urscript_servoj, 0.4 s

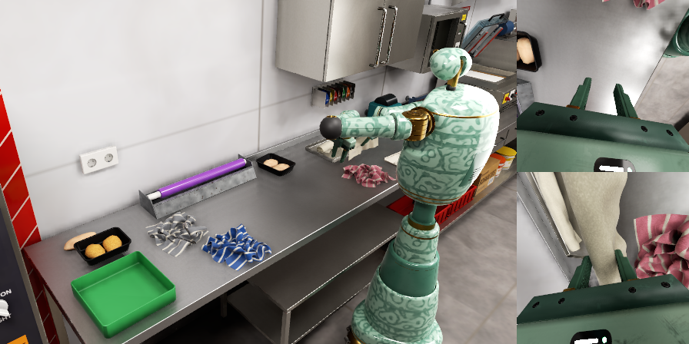R joints 60 34 -80 107 64 -97 12, 486 -126 147, 49 0 -87, -87 0 -49, 43. L joints 89 54 -104 127 97 -90 13, 371 215 199, 17 -1 -99, -99 -1 -17, 41. Torso joints 548. Base. Camera -708 1726 1105, 64 -60 -48, -67 -74 3
servoj([1.0456, 0.5880, -1.3959, 1.8671, 1.1241, -1.6850, 0.2175]) # right
rq_move(155) # right
servoj([1.5532, 0.9481, -1.8095, 2.2191, 1.6900, -1.5766, 0.2292]) # left
rq_move(159) # left
set_torso([0.548])
set_base([0.000, 0.000, 0.0000])

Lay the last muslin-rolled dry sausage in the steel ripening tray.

servoj([1.0481, 0.6195, -1.3695, 1.7328, 1.0889, -1.5227, 0.0345]) # right
rq_move(163) # right
servoj([1.5526, 0.9495, -1.8093, 2.2190, 1.6894, -1.5756, 0.2274]) # left
set_base([0.000, 0.000, -0.0003])
